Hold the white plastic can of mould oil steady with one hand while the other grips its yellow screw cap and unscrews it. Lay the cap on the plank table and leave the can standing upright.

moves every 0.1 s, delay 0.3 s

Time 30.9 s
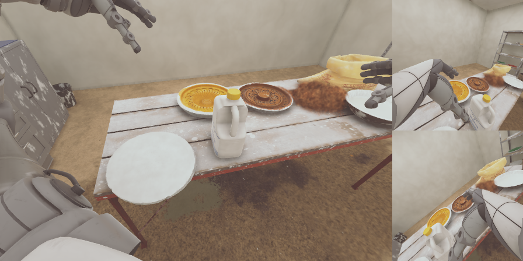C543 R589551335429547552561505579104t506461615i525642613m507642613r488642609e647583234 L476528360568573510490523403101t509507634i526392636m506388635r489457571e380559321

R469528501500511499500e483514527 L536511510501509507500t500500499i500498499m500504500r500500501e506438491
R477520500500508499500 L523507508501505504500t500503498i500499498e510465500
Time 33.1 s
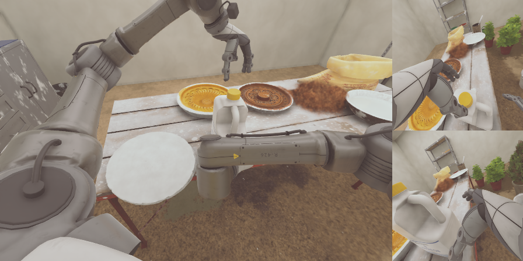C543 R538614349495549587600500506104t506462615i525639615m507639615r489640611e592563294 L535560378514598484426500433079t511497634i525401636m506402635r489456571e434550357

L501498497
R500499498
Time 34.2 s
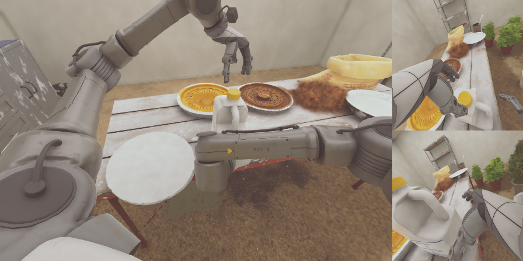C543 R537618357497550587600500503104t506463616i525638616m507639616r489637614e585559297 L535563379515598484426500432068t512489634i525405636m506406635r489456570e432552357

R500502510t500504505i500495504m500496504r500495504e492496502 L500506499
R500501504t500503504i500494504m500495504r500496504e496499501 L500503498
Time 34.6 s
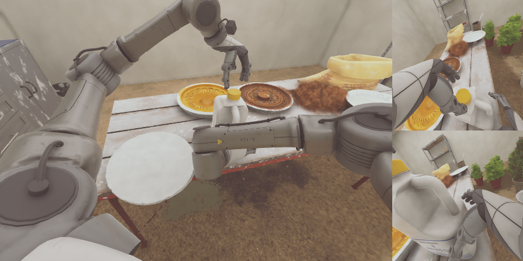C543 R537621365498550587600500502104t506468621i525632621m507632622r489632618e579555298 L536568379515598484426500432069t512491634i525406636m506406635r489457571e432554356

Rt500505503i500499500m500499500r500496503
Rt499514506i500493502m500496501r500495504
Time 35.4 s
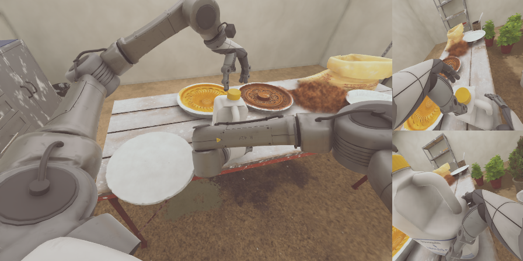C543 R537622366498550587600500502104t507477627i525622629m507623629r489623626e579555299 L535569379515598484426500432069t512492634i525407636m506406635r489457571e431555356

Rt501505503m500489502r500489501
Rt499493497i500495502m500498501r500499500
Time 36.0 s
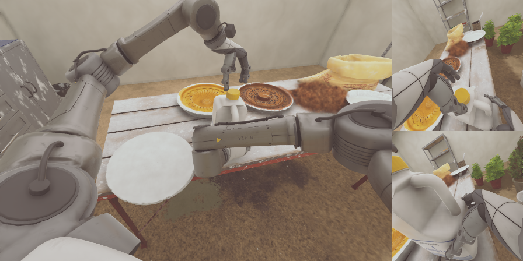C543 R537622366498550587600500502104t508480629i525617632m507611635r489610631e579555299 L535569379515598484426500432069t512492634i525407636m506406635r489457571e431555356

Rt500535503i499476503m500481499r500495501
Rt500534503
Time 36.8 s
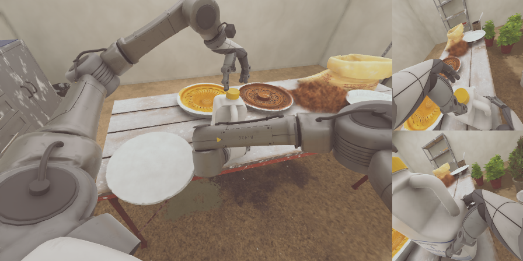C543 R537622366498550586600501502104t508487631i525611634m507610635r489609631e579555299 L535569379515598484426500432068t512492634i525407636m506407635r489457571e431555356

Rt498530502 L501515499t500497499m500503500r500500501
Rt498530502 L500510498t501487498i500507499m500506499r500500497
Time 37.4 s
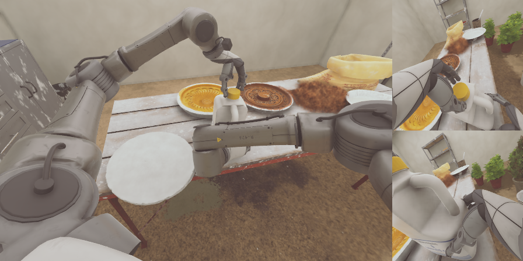C543 R537622366498550587600501502104t508487632i525612634m507611635r489610631e579555298 L535578381515598483426500432050t514480633i525415635m507415635r489456570e430559356

Rt497530502 Lt501493500i500506500m500506500
Rt497530502 Lt502490500i500510500m500510500
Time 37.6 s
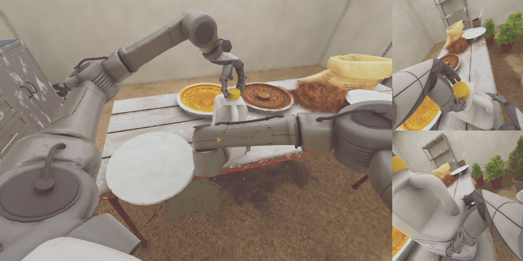C543 R537622366498550587600501502104t508487632i525612634m507611635r489610631e579555299 L535578381515598483426500432057t513485634i525413635m507412635r489456571e430559356

Rt496529502 Lt502489500i500511500m500511500
Rt496529502i500474504 Lt500498500i500503500m500504500
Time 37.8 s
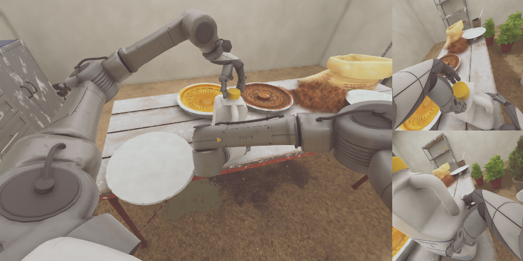C543 R537622366498550587600501502104t508487632i525612634m507611635r489610631e579555299 L535578381515598483426500432055t513485634i525414635m507413635r489456572e429559356

Rt496529502 Lt500490499i499505499m500503499r500500498
Rt496529502m499477500r500492501 Lt502477494i499511497m500508496r500500497
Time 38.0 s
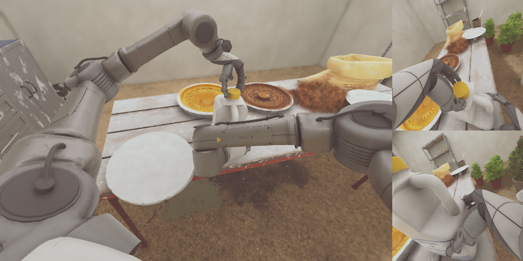C543 R537622366498550587600501502104t508487632i525612634m507611635r489610631e579555299 L535578381515598483426500432043t514479634i525419636m507419635r489456571e429559356

Rt496529502 Lt503468490i499516496m500513495r500500497
Rt495529502 L500499498500499500500t502469490r500500497
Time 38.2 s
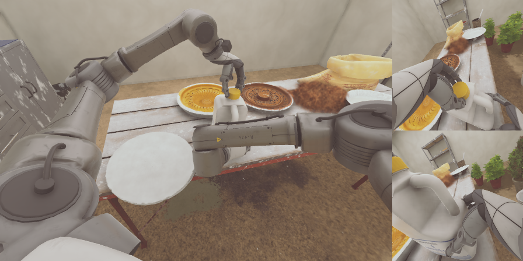C543 R537622366498550587600501502104t508487632i525612634m507611635r489610631e579555298 L535578381515598483426500432042t514479634i526420636m507421636r489456571e429559355

Rt495529502r501491502 L500499498500492500500t503468490i498519496m499516495r500500497
Rt495528502 L500498498501483500500t503468490r500500497
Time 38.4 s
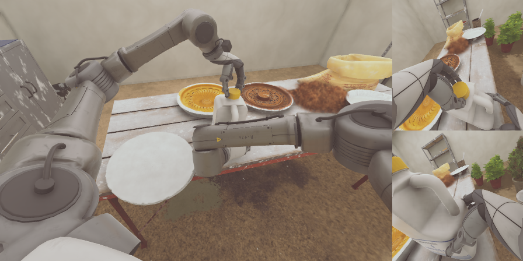C543 R537622366498550587600501502104t508487632i525612634m507611635r489610631e579555298 L535578381515598483426500432040t514477634i526420635m507421635r489456569e429559355

Rt495528502 L501498497500473500500t503468489r500500497
Rt495528502r500492501 L501499496500464500500t503467489r500499497
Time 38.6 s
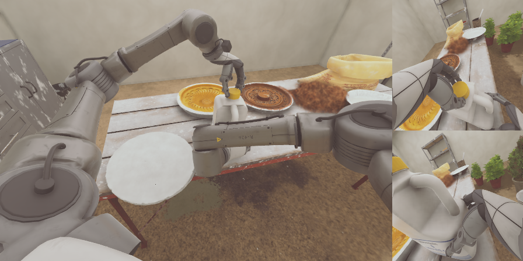C543 R537622366498550587600501502104t508487632i525612634m507611635r489610631e579555298 L535578381515597483428499431039t514476634i526421635m507421635r489456567e429558355

Rt495528502 L501499496500461500500t503467489r500499497
Rt495528502 L502499497501463500500t503467489r500499497e524491506
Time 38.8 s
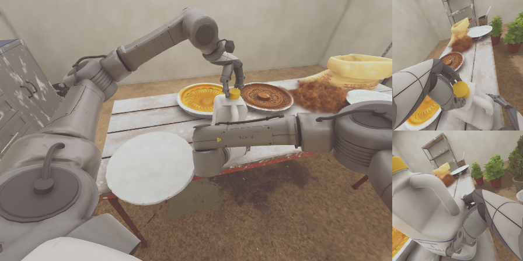C543 R537622366497550587600501502104t508487632i525612634m507611635r489610631e580555298 L534578381517598486439500421039t514477634i527421636m506422634r489456566e430556355

Rt494528502m499477500 L502499498501476500500t503467490m500514496r500499498
Rt494528502 Lt503467489r500499498
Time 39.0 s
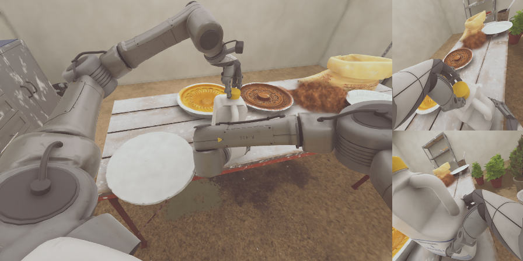C543 R537622366497550586600501503104t508487632i525612634m507610635r489610631e580555298 L534578380520597491463499407038t514476634i527421636m506422634r489456564e432553356

Rt494528502 L501499500500498501500t503467489r500498499
Rt494528502 Lt503467489
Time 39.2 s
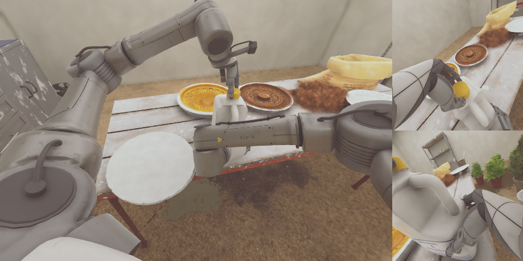C543 R537621366497550587600502502104t508487632i525612634m507610635r489610631e580555299 L535577380522597497486500401038t514476634i527421636m506423634r489455562e436551358

Rt494527502 L501499499t503467489i497518495
Rt494527502 L501499499501496500500t503470491i497517496m501512497
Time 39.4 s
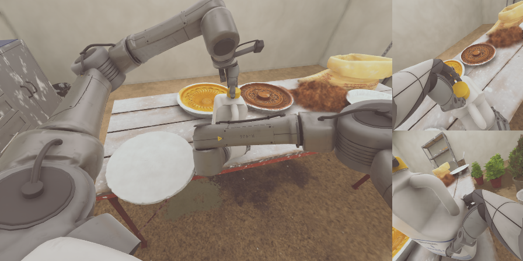C543 R537621366497550586600502502104t508487632i525612634m507610635r489610631e580555299 L534577381522597497490500401038t514477634i527421636m506423635r489454561e437550358

Rt494527501r500491502 L502499498500479500500t502474493i497514496m501510497
Rt494527501 L503500496499460500500t502477494i498513497m501508498e537477505
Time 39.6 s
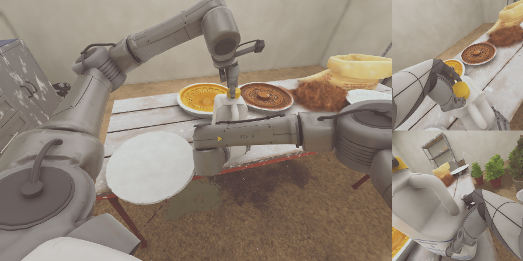C543 R537621366497550586600501502104t508487632i525612634m507610635r489610631e580555299 L535577381522598497490499401038t514477634i527421636m506423635r489453560e437550358

Rt493527501 L504500495500451500500t501482496i498510498m501506498r500500499e546456501
Rt493527501r501492501 L504500495501450501500t501483497e548453497
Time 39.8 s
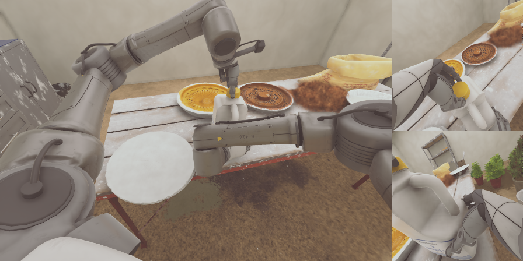C543 R537621366498550586600501502104t508487632i525612634m507610635r489610631e580555299 L534577381522598499496500400039t514477634i526421636m506423635r489453560e441549358

Rt493526501 L503500496500450501500t501480495i498512497m500508498e551456492
Rt493526501m499476500 L504500497499450501500t502474493i497516496m500512497e552455487
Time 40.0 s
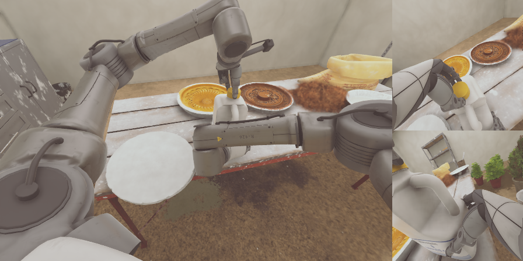C543 R537622366498550586600501502104t508487632i525612634m507611635r489610632e580556299 L535578380522597505530498404039t514477634i526421635m506422635r489453560e450541359

Rt493526501 L504500498500450501500t502472492i497517496m500513497r500500501e552459483
Rt493526501 L504499498500450501500t503468490i497520495m500515496e550469482
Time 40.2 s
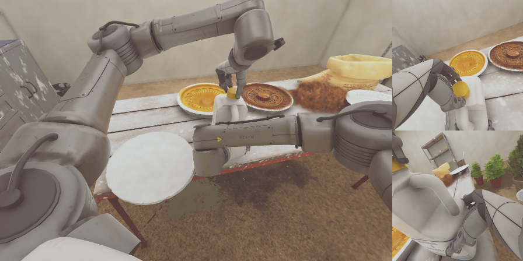C543 R537622366498550586600501502104t508487632i525612634m507611635r489610631e579555299 L535578380518597513562499422040t514477634i527420636m507421635r489453560e460531358

Rt493526501r500491502 L504499499500450501500t503468490e547477481
Rt492526501 L504499500500453500500t502475493i497515497m500511497e542485483
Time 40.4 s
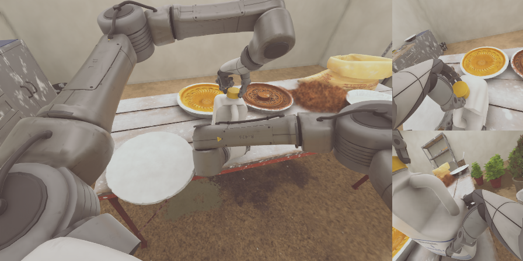C543 R537621366498550586600501502104t508487632i525612634m507611635r489610631e579555299 L535577380512598518587499451039t514476634i526420635m507421635r489453559e471521354

Rt492526501 L503499500501470500500t500492498i499505499m500504499e526495490
Rt492526501r500492501 Lt500501500i499500500m500499500
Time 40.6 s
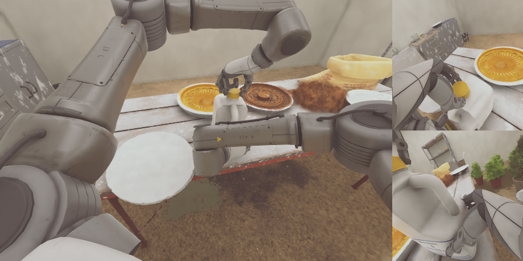C543 R536621366498550587600501502104t508487632i525612634m507611635r490610631e579555299 L535577380503598521599500486039t514476634i527421635m507422635r489453560e480516350

Rt492525501 L500499499i500499500
Rt492525501 L500499499500500499500t500501500
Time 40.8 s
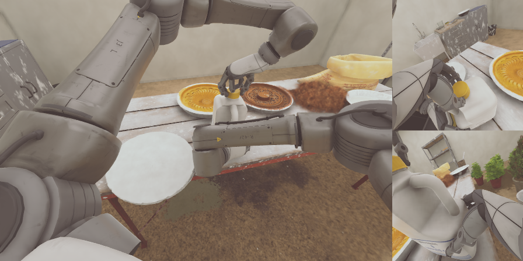C543 R536622366498550587600501502104t508487632i525612634m507611635r489610632e579555299 L536577380496598521598500518039t514476634i526420635m506421635r489453560e486514348

Rt492525501r500491502 Li500499500m500499500
Rt492525501 Lt500503500i500497500m500497500
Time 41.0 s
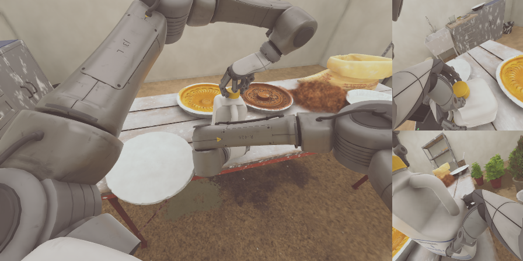C543 R536622366498550586600501502104t508487632i525612634m507611635r489610632e579555299 L535577380495598522598500521042t514478634i527419635m506420635r489453560e486514347

Rt492525501 Lt499507500i499494500m500493500r500502503
Rt492525501r500492501 Lt499507500m501493500r500501505
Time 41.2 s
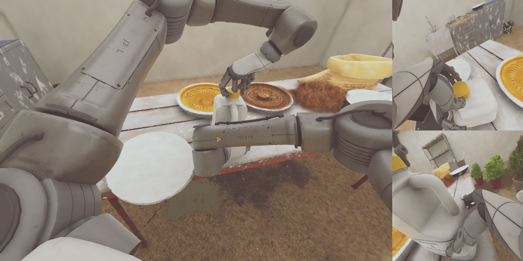C543 R536622366498550587600501502104t508487632i525612634m507611635r489610631e579555299 L536577380496598521598500521043t514478634i527418636m506420635r489453560e486514348

Rt492525501 L500499498t499504500i499498500m501497500r500501506
Rt492525501 L500499498500503500500r500501506e503498498
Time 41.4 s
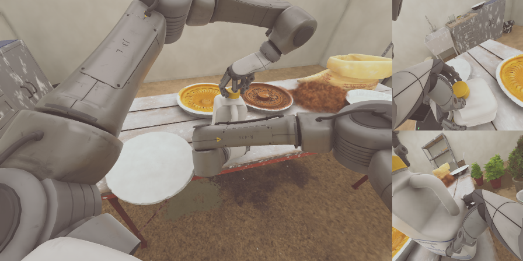C543 R536622366498550587600501502104t508487632i525612634m507611635r489610632e579555299 L536577380496598521598500521046t514479634i527417636m506418635r489453561e486514348

Rt492525501r501491502 L499499498500521500500t500501500i500499500m500500501r500501505e498478490
Rt492525501 L498498499500539500500i500499500m500499500r500502504e486467487
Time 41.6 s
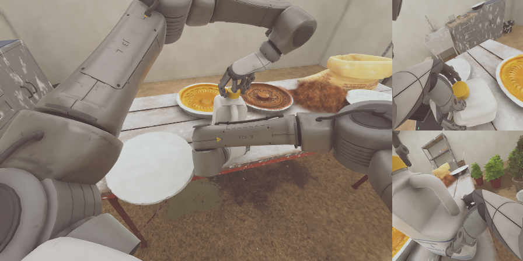C543 R536622366498550586600501502104t508487632i525612634m507611635r489610632e579555299 L536577380496598521598500521056t513484634i526413636m507413635r489454564e486514347

Rt492525501 L496497498501547500500
Rt492525501r500492502 L496498499500549500500
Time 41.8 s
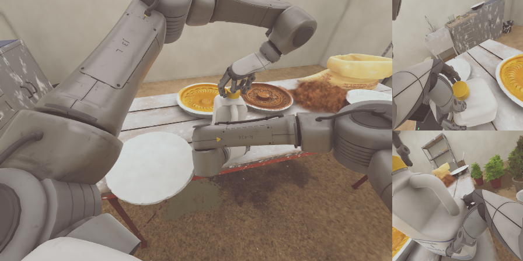C543 R536621366498550587600501502104t508487632i525612634m507611635r489610631e578555298 L536578380497598521599499515056t513485634i526413636m507413635r489455568e485509345

Rt492525501 L497499501500548500500
Rt492525501 L499499501500548500500
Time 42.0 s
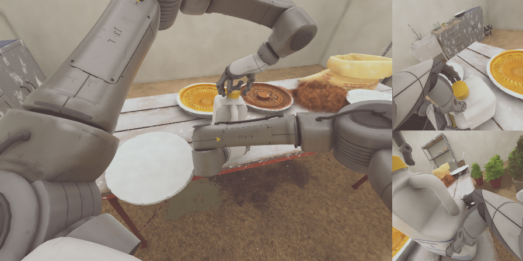C543 R536622366498550587600501502104t508487632i525612634m507611635r490610632e578555299 L535577380504598521598500481057t513485634i526412636m507412635r489456570e478502343

Rt492525501m499475500 L500498500500548500500
Rt492525501 L500497500500549499500
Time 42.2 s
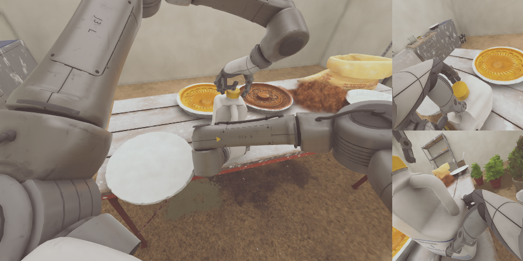C543 R536622366498550587600501502104t508487632i525612634m507611635r489610632e579555299 L535577380512598518584500446057t513485634i526412636m507412635r489457571e469500344

Rt492525501 L499498501500549499500
Rt492525501 L499499502500548499500
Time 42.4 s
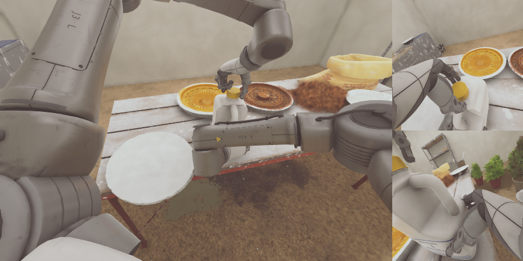C543 R536622366498550586600501502104t508487632i525612634m507611635r489610632e579555299 L535578380517598512559500419057t513485634i526412636m507412635r489457571e458500344

Rt492525501 L500499502500548499500e454523503
Rt492525501 L500499501499548499500t500498500i500502500m500501500
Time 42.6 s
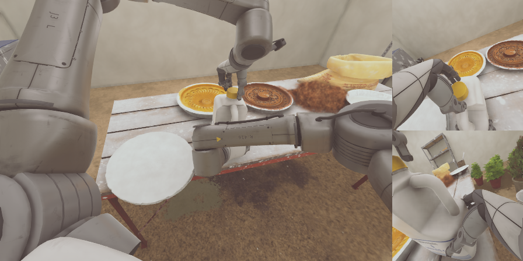C543 R536622366498550586600501502104t508487632i525612634m507611635r489610632e579555299 L535577380521598505525500403057t513486634i526412636m507412635r489457571e446502345

Rt492525501 L500498501499547499500t500497500i500501500
Rt492525501 L501498503500543498500t500499500e479541511
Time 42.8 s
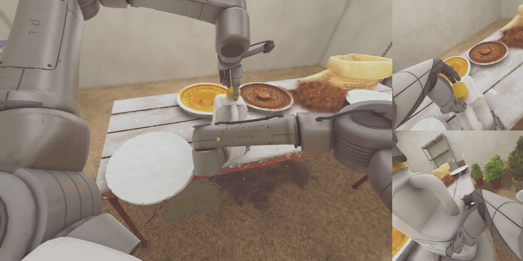C543 R537622366498550586600501502104t508487632i525612634m507611635r489610632e579555299 L535578380520598497489499401057t513486634i526412636m507412635r489457571e436507345

Rt492525501 L501498503500528497500t500499500i500501500
Rt492525501 L500499501499511498500t500490499i500505499m499505499r500500499
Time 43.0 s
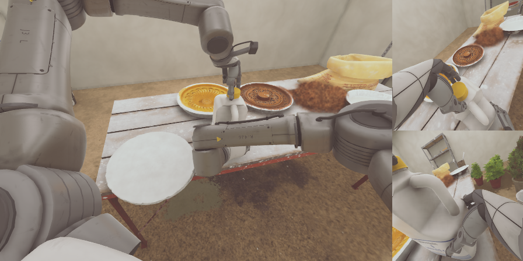C543 R537622366498550586600501502104t508487632i525612634m507611635r489610632e579555299 L535577380517598490454499411056t513485634i526413636m507412635r489457571e429513346

Rt492525501 Lt500500501i500502500m500502500r500500501
Rt492525501 Lt500494500i500504500m500504500r500500499
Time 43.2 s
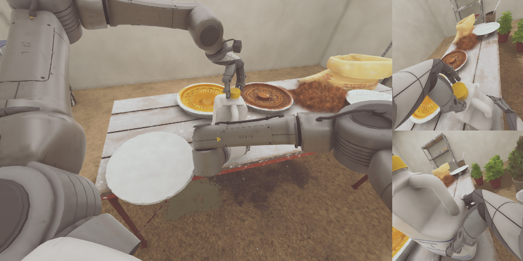C543 R537621366498550586600501502104t508487632i525612634m507611635r489610632e579555299 L535577381514598485429500429055t513484634i526413636m507413635r489457571e426520348

Rt492525501 Lt501485497i499507499m500506499r500499497
Rt492525501 Lt502471493i499514498m499513497r500500497
